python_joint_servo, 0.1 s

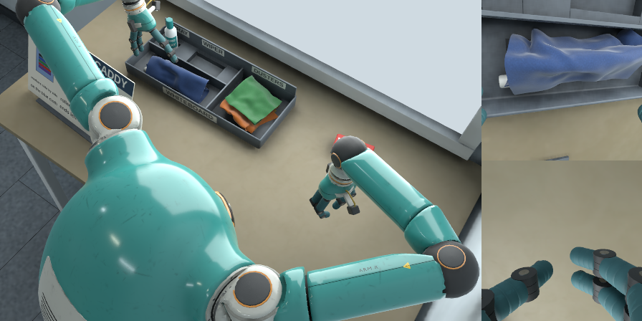R joints 117 62 -88 121 97 -78 -82, 416 -115 139, 0 -1 -100, -97 26 -1, 15, tips 0 -16 145, 12 15 146, -12 15 147. L joints 111 117 -116 86 -49 69 -96, 364 573 112, 8 -33 -94, 29 -89 34, 126, tips 0 75 145, 12 -74 146, -12 -74 146. Torso joints 410. Base. Camera -132 -414 1264, 34 40 -85, 79 -62 3
right.servo_j([2.036, 1.082, -1.528, 2.109, 1.696, -1.362, -1.435])
right.gripper.move(0.015)
right.move_thumb(0.000, -0.016, 0.145)
right.move_index(0.012, 0.015, 0.146)
right.move_middle(-0.012, 0.015, 0.147)
left.servo_j([1.935, 2.041, -2.018, 1.493, -0.853, 1.199, -1.676])
left.gripper.move(0.126)
left.move_thumb(0.000, 0.075, 0.145)
left.move_index(0.012, -0.074, 0.146)
left.move_middle(-0.012, -0.074, 0.146)
torso.move(0.410)
base.move(0.000, 0.000, 0.000)

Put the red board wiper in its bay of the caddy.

right.move_thumb(0.000, -0.017, 0.145)
right.move_index(0.012, 0.016, 0.147)
right.move_middle(-0.012, 0.016, 0.147)
left.servo_j([1.915, 2.025, -2.040, 1.491, -0.833, 1.160, -1.697])
